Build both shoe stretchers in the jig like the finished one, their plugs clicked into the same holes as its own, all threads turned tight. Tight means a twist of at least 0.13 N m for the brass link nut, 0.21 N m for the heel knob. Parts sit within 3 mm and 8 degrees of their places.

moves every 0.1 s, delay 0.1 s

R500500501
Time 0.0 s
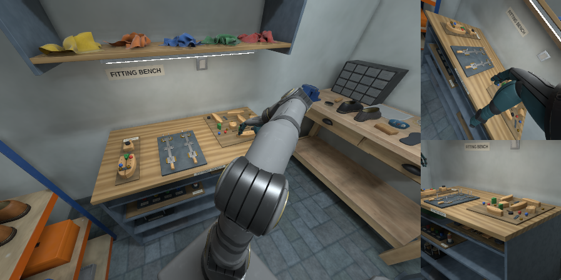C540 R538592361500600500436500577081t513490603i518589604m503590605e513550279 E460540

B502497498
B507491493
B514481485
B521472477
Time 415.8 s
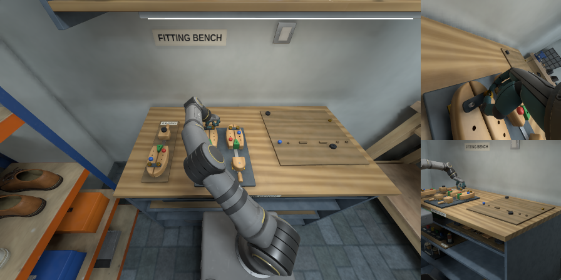C549 R503640392500600500583500555008t514524590i515552592m506538553e496580298 E500549

R501500500499437500500t499496500i499503500
R500500501500438500500t500498500i500504500m500500502
R500500502500441501500t500501500i500503500m500499505
R500498502501444501500m500500505
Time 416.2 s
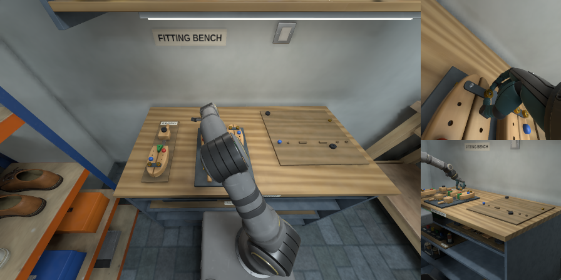C549 R503641392500600498520502598013t514521590i514555592m506538554e509564294 E500549

R500497502501443501500m499500505
R500497502500441501500m499500504
R500496503500438502500m500499503
R500497502500438502500m500500502
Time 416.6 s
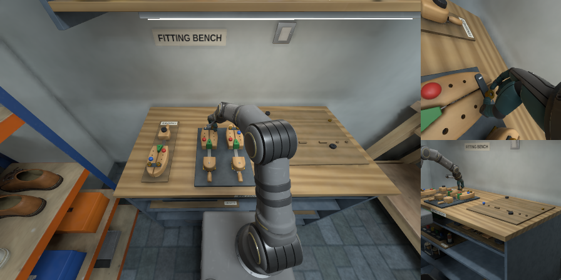C549 R502641392502600499450502586012t514523590i515557592m505537560e533561301 E500549

R501499502500448503500
R502502501499463502500m500500501
R502503500499480502500
hold
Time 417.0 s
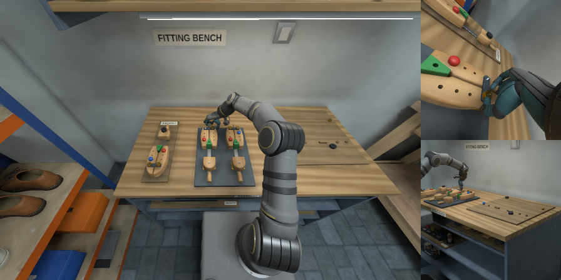C549 R502640392501600500407501537012t514523590i515557592m505537562e544572312 E500549

hold
R501500500500500500500
hold
Ri500498500
Rt500505500i500495500
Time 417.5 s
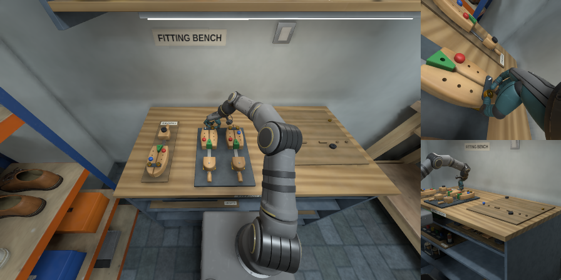C549 R502641392500600500405500530011t514523590i515557592m505537562e544574313 E500549

Ri500495500
R501500501500501500500t500501500i500495500
R500500501500502500500t501498500i501494500
R500500500500503500500t500499499i500499499
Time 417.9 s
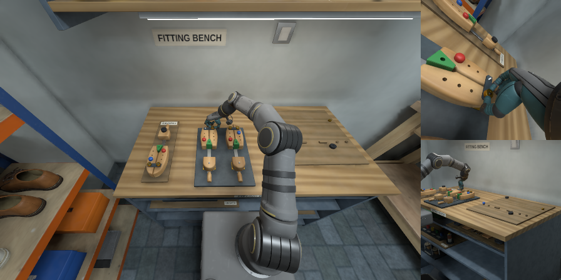C549 R502641392500600500405500531007t514524591i515552592m505537562e544574313 E500549

R501500500500505500500t500503498i500498498m500500499
R501499500500520500500t500507497i501496497m500500497
R501499500500540500500i501495497
R501500499500557500500m500500497
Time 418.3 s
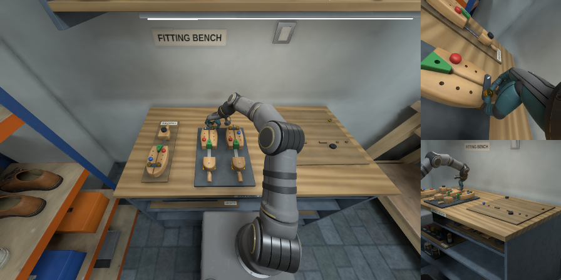C549 R502641392500600500411500545006t514525590i515550591m505537560e544572312 E500549

R501500498500563499500t501506498i501494498m500500497
R501500498500562500500
R501500499500558500500m500500497
R500500499500557500500e427505477
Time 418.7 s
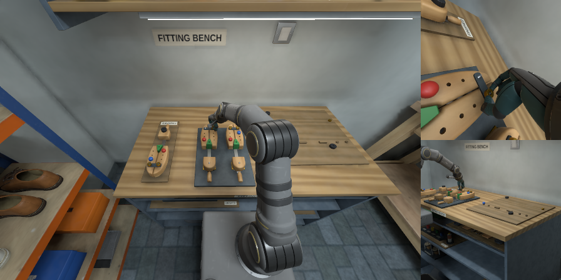C549 R503641392500600499467501594005t514526590i515551592m505537557e531561301 E500549

R500500499500560499500
R500498499501563499500i501493497m500500498
R499497499502565498500
R499497499501565498500
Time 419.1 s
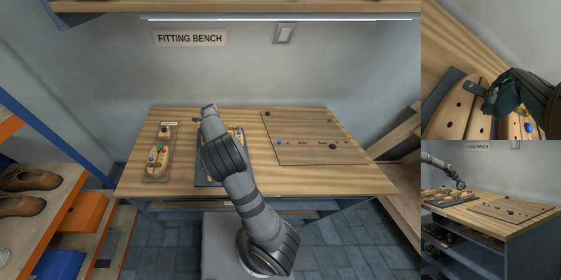C549 R503641392499600498541502591005t514526590i515551592m505537555e506566294 E500549

R499498500501565498500m500501499
R499499499500557499500
R499500499500536499500
hold
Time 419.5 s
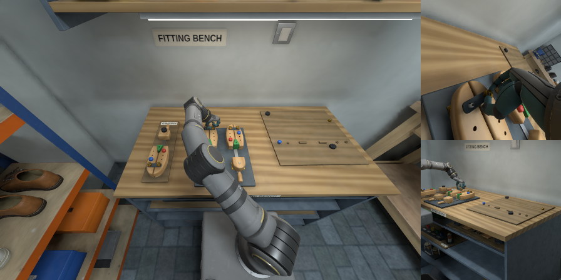C549 R503641392499600500593500538006t513526590i515551592m505538553e495583301 E500549

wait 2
Ri501494497m500500499
Rt501502500i501497499
Rt500499500i500501500m500500501
Rm500500501
Rt500498500i500502500
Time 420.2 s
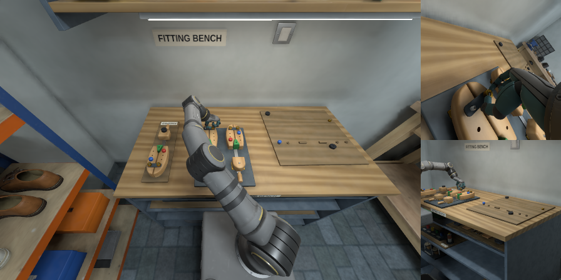C549 R503641391500600500595500532006t514525590i515551593m505538553e496587304 E500549

Rt500497500i500502500
Rt499495500i499505499
Rt500494501i499509499m500499504
Rt500496500i499506499m500500505
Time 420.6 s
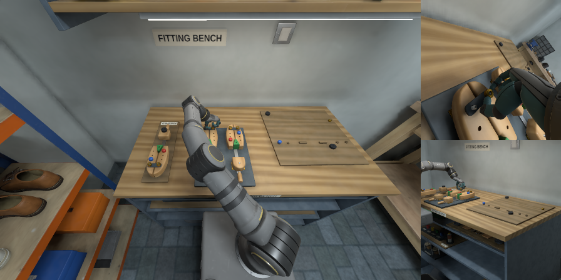C549 R502641391500600500595500532011t513522590i515555592m505538554e496587304 E500549

Rm500500505
Rm500500505
hold
R501499500
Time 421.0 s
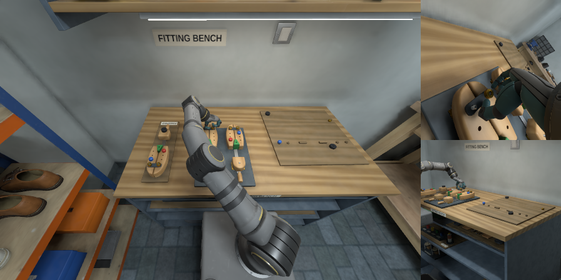C549 R503641391500600500595500532018t513518590i514561591m505537560e496587304 E500549

R501496500m500500501
R501492500
R505488502500499500500
R511484504500497500500
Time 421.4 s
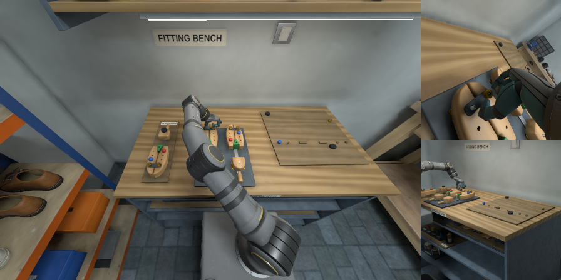C549 R502640391500600500595500532018t513518590i514561591m505537562e496587304 E500549

R525484511500492500500
R541485518500486500500
R557488525500480500500
R567491530500476500500
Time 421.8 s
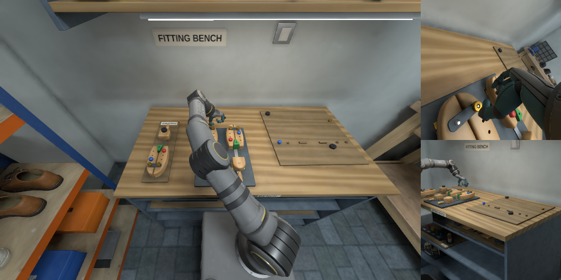C549 R510635395500600500591500540018t513518590i514561591m505537562e499583304 E500549

R572494532500474500500
R575497534501474500500
R575500534501474500500
R575502533501474500500
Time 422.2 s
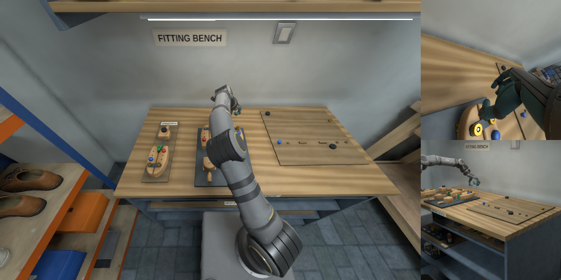C549 R535632406500600499575500567018t513518590i514561591m505537562e512577309 E500549

R570504531501475500500
R562506528501478500500
R546509521501483501500
R530510514501489501500
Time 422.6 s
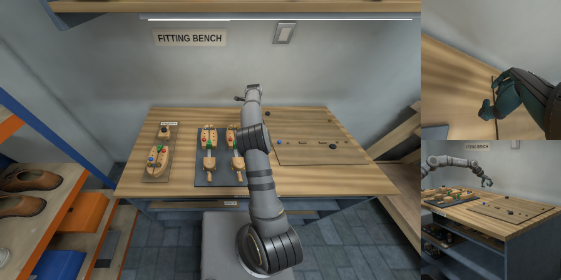C549 R560634417501600499551500586018t513518590i514561591m505537562e532580317 E500549

R515507507
R506504503
R501501500500499500500
hold
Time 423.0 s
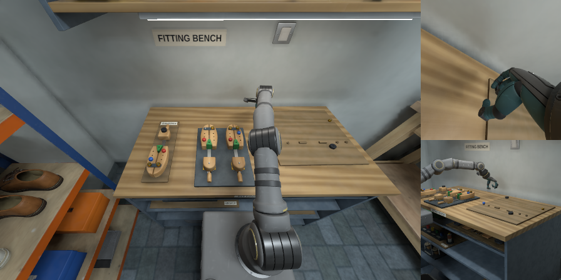C549 R568636421500600500542500591018t513518590i514561591m505537562e540585320 E500549

R500499500500500500500
hold
hold
hold
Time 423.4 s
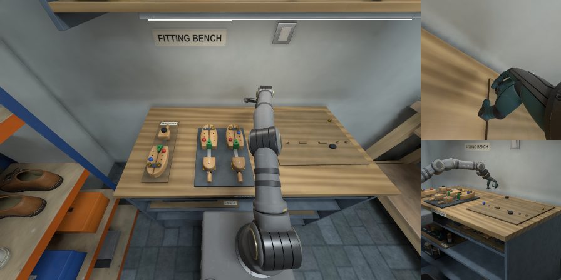C549 R568637421500600500542500591018t513518590i514561591m505537562e540585320 E500549

B500496500
B500489500
B500480500
B500471500
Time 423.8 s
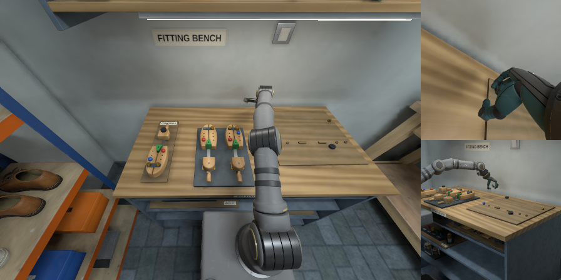C549 R568636421500600500542500591018t513518590i514561591m505537562e541585320 E500549

B500462499
B500454499
B500448499
B500442500
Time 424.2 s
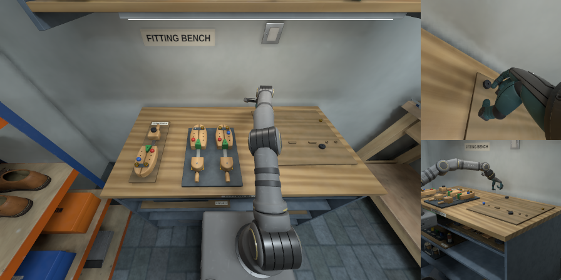C549 R568636421500600500542500591018t513518590i514561591m505537562e540585320 E500549

B499436500
B499432499
B500429499
B500427499
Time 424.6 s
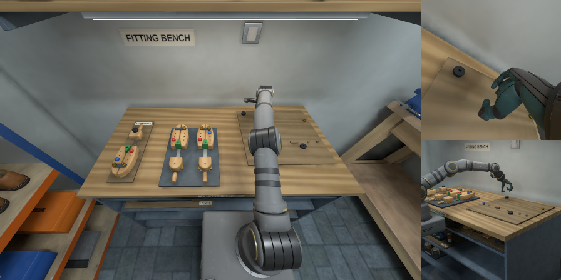C549 R568636421500600500542500591018t513518590i514561591m505537562e540585320 E500549

R501500500 B500427499
B500428499
B500430499
B499432500
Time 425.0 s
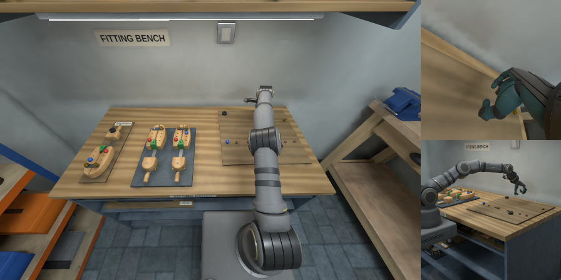C549 R568636421500600500542500591018t513518590i514561591m505537562e540585320 E500549

B499437500
B500442499
B500449499
B500456499
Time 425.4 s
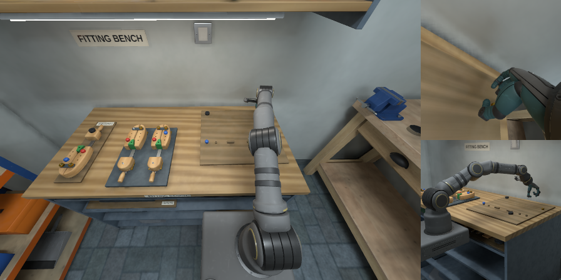C549 R568636421500600500542500591018t513518590i514561591m505537562e540585320 E500549

B500464500
B500473500
B500482500
B500491500
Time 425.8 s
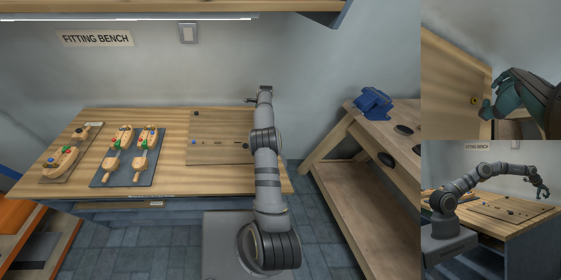C549 R568637421500600500542500591018t513518590i514561591m505537562e539585320 E500549

hold
hold
hold
hold
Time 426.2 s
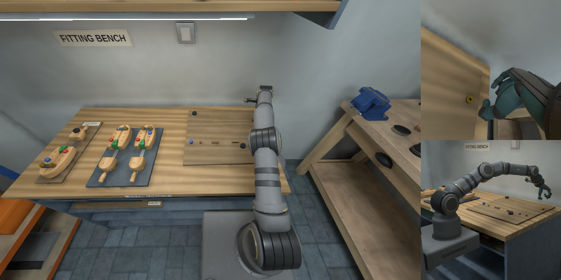C549 R568636421500600500542500591018t513518590i514561591m505537562e540585320 E500549

R500506500
R499515500
R497527501
R496535501500499500500
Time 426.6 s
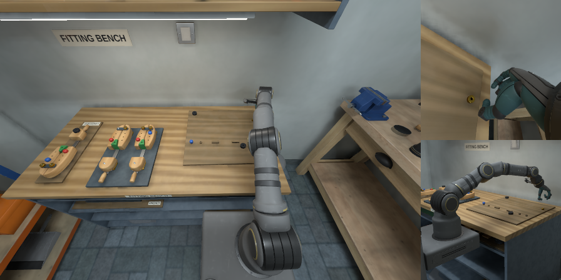C549 R568639421500600500542500591018t513518590i514561591m505537562e540585320 E500549

R496534501
R498528501
R500519501
R500512500
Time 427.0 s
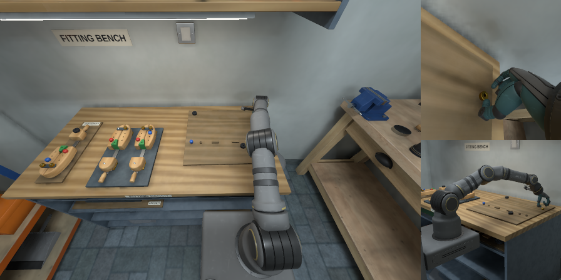C549 R567650421500600500541500591018t513518590i514561591m505537562e539589322 E500549

R500506500
R500502499
hold
hold
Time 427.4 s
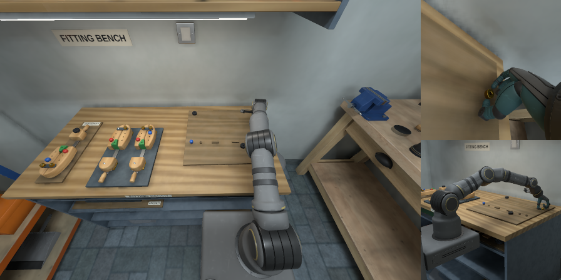C549 R567654421500600500541500591018t513518590i514561591m505537562e539590322 E500549

hold
Rt501502500i501497500
Rt501505500i501495500
hold
Ri500495500
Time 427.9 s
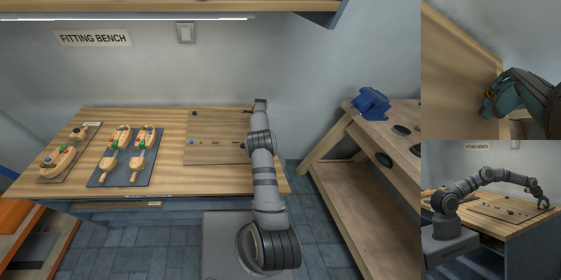C549 R567654421500600500541500591013t514521590i515557591m505537562e539590322 E500549

Ri500495500
Rt500502500i500495500
Rt500502500i500495500
Rt500503500i500495500
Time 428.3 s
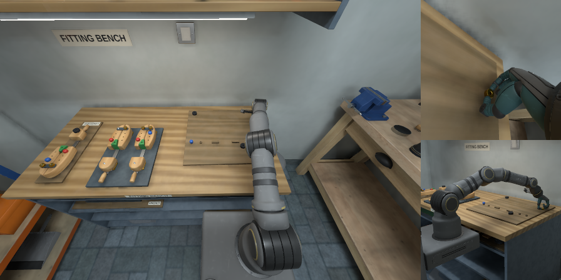C549 R567654421500600500541500591008t514524590i515552592m505537562e539590322 E500549

Rt500500499i500499499
Rt501503499i501497498m500500498
Rt501504498i501497497m500500497
R500497500t501505499i501495498
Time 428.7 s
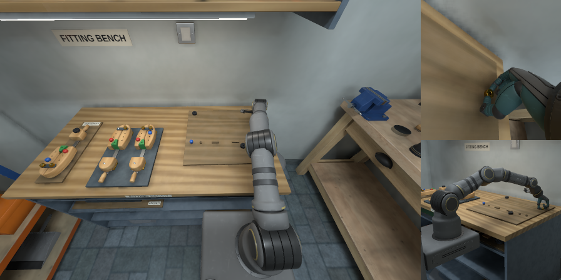C549 R567654421500600500541500591007t515524590i515550591m505537561e539590322 E500549

R500494500m500500497
R500489500t500504499
R498485499500498500500m500500497
R491478496500494500500
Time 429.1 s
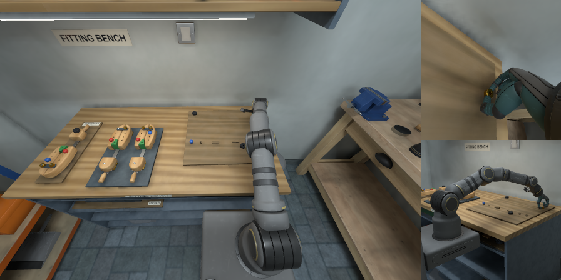C549 R567652421500600500541500591006t515525590i515550592m505537557e539589322 E500549

R482472492500489500500
R467469486500480500500m500500498
R454469481500472500500
R443474476500466500500
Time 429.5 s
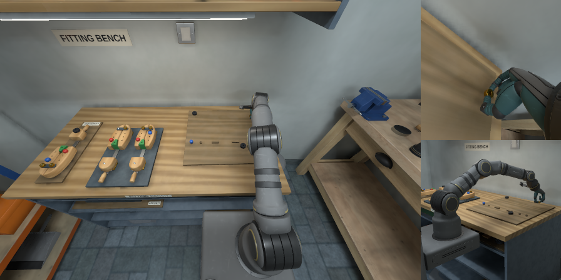C549 R558642418500600500524500597006t514525590i515550592m505537555e538581318 E500549

R438478474500463501500m500501498
R435484473499461501500
R435488473499460501500
R435492473499460500500
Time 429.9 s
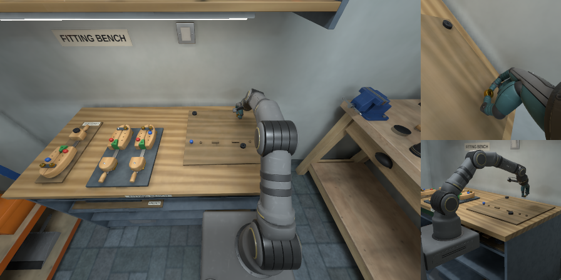C549 R536634409500600500478500598006t514525590i515550592m505538553e539568309 E500549

R435495473500460500500
R435497473500460501500
R436500474499461501500
R443504477499465501500
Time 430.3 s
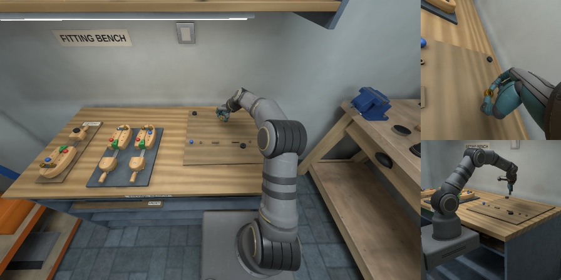C549 R512633399501600501434500575006t514525590i515550592m505538553e540565306 E500549

R452506480499470501500
R467508486500479501500
R479508491500487501500
R491506496
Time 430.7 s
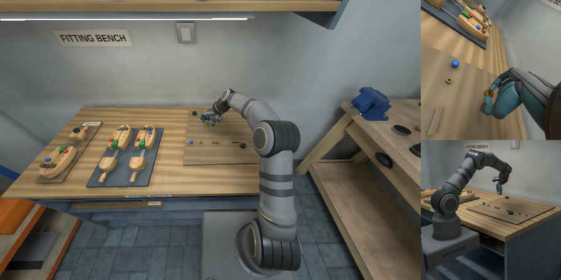C549 R495635392500600500412500548006t514525590i515550592m505538553e539568309 E500549

hold
R500500500
R501500500500500500500
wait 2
B500504500
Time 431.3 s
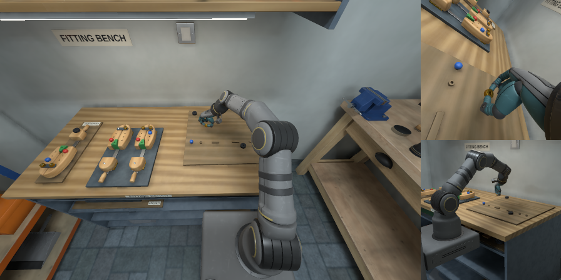C549 R493636392500600500411500545006t514525590i515550592m505538553e538569310 E500549

B500512500
B500522500
B500531500
B500539500
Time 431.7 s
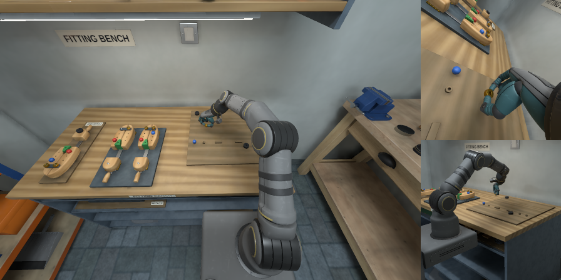C549 R493636392500600500411500545006t514525590i515550592m505538553e539569310 E500549

B501547500
B501554501
B501560501
B500564500
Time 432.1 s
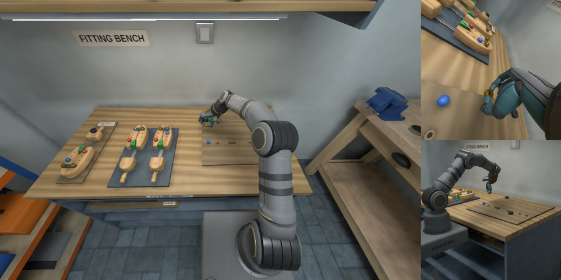C549 R493636392500600500411500545006t514525590i515550592m505538553e541569309 E500549

B500568500
R500499500 B500571500
B501573501
B501573501
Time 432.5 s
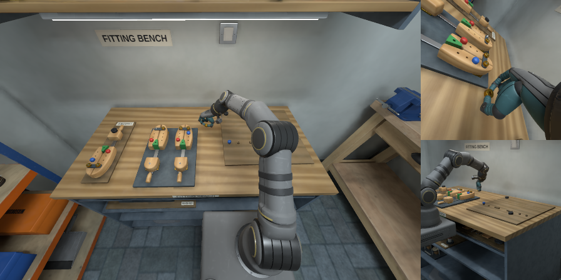C549 R493636392500600500411500545006t514525590i515550592m505538553e542569310 E500549

B501573501
B500571500
B500568500
B500563500
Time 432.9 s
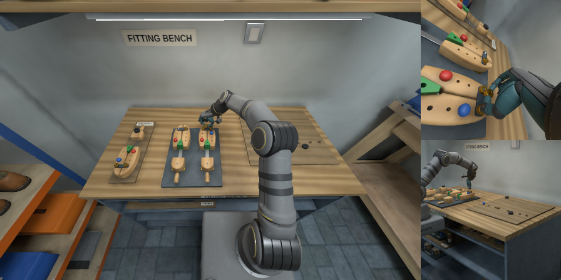C549 R494636392500600500411500545006t514525590i515550592m505538553e542569310 E500549

B501558500
B501552500
B500545501
B500537501
